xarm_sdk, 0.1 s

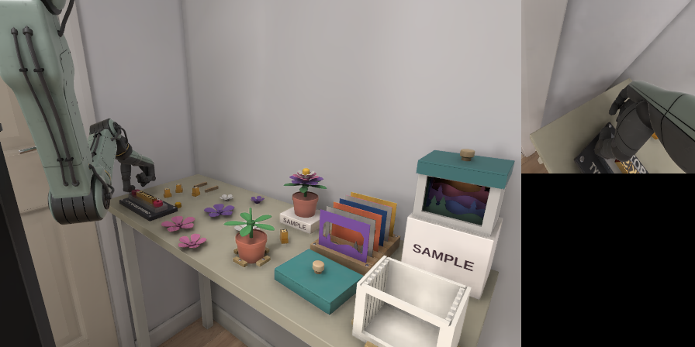R 89 529 31, 0 0 -100, 51 86 0, 18, tips 24 31 128, 23 84 130, 8 53 89, -13 49 80. Base. Camera 347 -583 419, 16 94 -30, 98 -17 -1
arm.set_servo_cartesian([88.7, 529.4, 31.3, -179.9, -0.1, 149.2])
arm.set_gripper_position(133)
arm.move_thumb(23.6, 30.9, 127.6)
arm.move_index(22.6, 83.6, 130.3)
arm.move_middle(8.2, 52.6, 89.3)
arm.move_ring(-13.3, 48.7, 79.9)
base.move(0.0, 0.0, 0.0)

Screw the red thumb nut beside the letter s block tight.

arm.set_servo_cartesian([88.5, 529.8, 30.9, -179.9, -0.1, 149.2])
arm.set_gripper_position(141)
arm.move_thumb(22.8, 29.3, 128.1)
arm.move_index(22.1, 83.0, 130.3)
arm.move_middle(8.2, 52.8, 88.8)
base.move(-0.2, 0.0, 0.0)
